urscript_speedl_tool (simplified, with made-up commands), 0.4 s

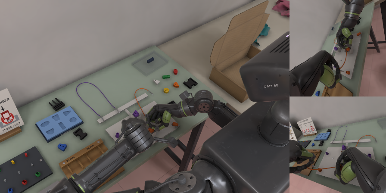R 83 849 613, -54 61 -59, -63 17 76, 0, tips 18 41 105, 20 51 107, 6 45 63, -10 43 56, -22 42 51. L 26 818 535, -13 99 5, -5 5 -100, 0, tips 18 -38 107, 19 -50 108, 7 -45 63, -11 -43 56, -22 -42 51. Base. Camera 901, 6 74 67, 100 -8 0

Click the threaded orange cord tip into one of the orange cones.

right: speedl(in_tool([0.000, 0.000, 0.000, 0.00, 0.00, 0.00]), a=5)
right: rq_move(255)
right: set_thumb([0.000, 0.000, 0.000])
right: set_index([0.000, 0.000, 0.000])
right: set_middle([0.000, 0.000, 0.000])
right: set_ring([0.000, 0.000, 0.000])
right: set_little([0.000, 0.000, 0.000])
left: speedl(in_tool([0.001, 0.002, 0.022, 0.00, 0.00, 0.00]), a=5)
left: rq_move(255)
left: set_thumb([0.000, 0.000, 0.000])
left: set_index([0.000, 0.000, 0.000])
left: set_middle([0.000, 0.000, 0.000])
left: set_ring([0.000, 0.000, 0.000])
left: set_little([0.000, 0.000, 0.000])
set_base([0.000, 0.000, 0.000])
